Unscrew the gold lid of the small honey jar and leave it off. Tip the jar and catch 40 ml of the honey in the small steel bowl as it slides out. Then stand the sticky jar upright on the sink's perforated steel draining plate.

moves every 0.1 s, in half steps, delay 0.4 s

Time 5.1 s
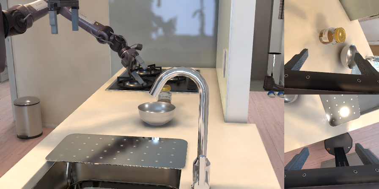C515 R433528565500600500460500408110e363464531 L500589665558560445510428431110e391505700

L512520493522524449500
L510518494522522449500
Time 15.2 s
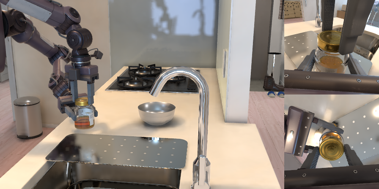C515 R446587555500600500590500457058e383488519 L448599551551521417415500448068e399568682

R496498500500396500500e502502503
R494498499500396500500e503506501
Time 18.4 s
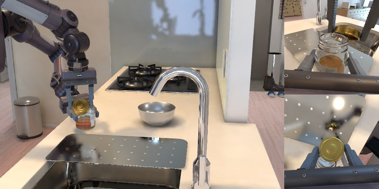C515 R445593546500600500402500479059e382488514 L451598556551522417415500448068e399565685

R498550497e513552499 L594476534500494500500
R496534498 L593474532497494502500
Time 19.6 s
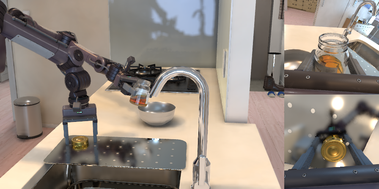C515 R444620545500600500402500482084e389510510 L499588585553520417424469444068e405551689

R484430486500504500500 L491484496479500527500
R472422473500508500500 L490486495480500529500
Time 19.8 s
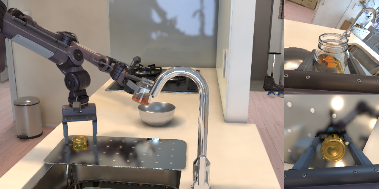C515 R444620545500600500402500482084e389510510 L502587587551519416428456447068e405552688

R460424461500510500500 L490488495480500529500
R453430454500510500500 L492496495479498527500
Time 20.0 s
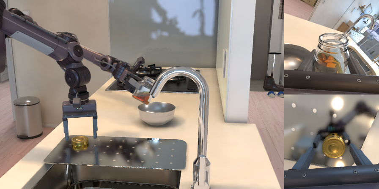C515 R444615545500600500402500482084e388508510 L502586587549517414434444451068e406553688

R455436453500510500500 L493502497479500527500
R464452464501508502500 L494504499485500521500
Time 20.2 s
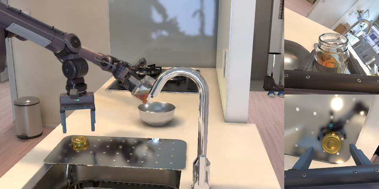C515 R442607543500600500401500484084e386503508 L502585586547515413440433456068e405554687

R474470476501506502500 L496504500491500512500
R487486490 L497502499494500506500
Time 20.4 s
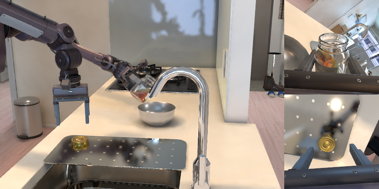C515 R438599539500600500401500487084e382497502 L501584586545514412448424461068e405554687

hold
L497496499500500500500
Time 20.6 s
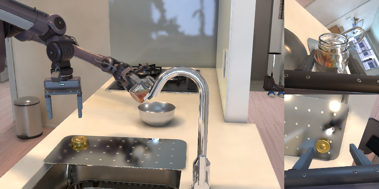C515 R434593534501600500400501491084e377492496 L501585586544511411456416468068e405556686

hold
L496494500498500501500
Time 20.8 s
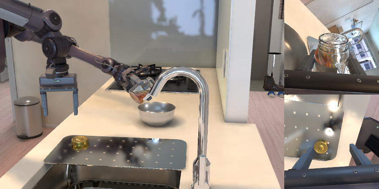C515 R431590532500600500400500493084e374490493 L501586586544511411459414470068e404557686

L494492501491500512500
L495488503484500524500
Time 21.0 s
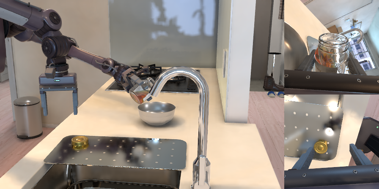C515 R432590532500600500400500493084e373490493 L501586586544510411460413470068e404558686

L497486502480500529500
L498484501477500528500
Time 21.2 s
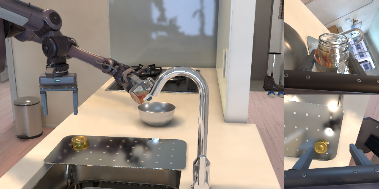C515 R432590532500600500400500493084e373490493 L501586586544510411460413470068e405558686

L501480502477500528500
L501478502480500529500
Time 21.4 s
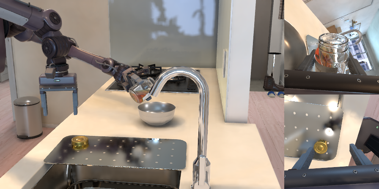C515 R431590532500600500400500493084e373490493 L500585586543509410466410474068e404558686

L499478503480500529500
L500480504481500526500
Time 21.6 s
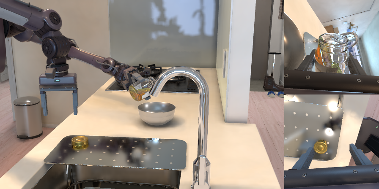C515 R431590532500600500400500493084e373490493 L501584586542507409476405482068e404559685

L501486502488500515500
L499494498496500505500
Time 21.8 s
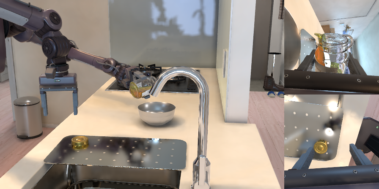C515 R432590532500600500400500493084e373490493 L501582587541503409486401490068e403560685

L497496499
hold
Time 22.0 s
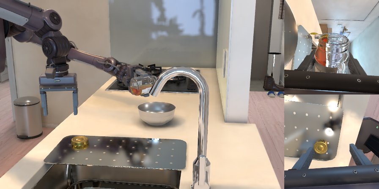C515 R431590532500600500400500493084e373490493 L501580587541501409498400498068e403561684

hold
hold
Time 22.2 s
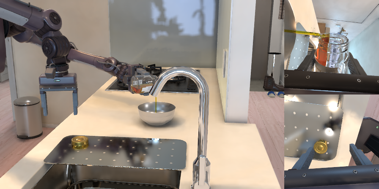C515 R431590532500600500400500493084e373490493 L502579587541500409502400501068e403562684

L494496499
hold
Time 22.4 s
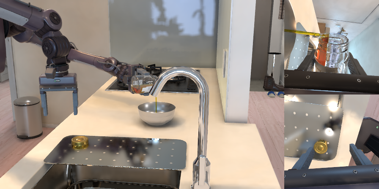C515 R432590532500600500400500493084e373490493 L502579587541500409502400501068e403562684

hold
hold
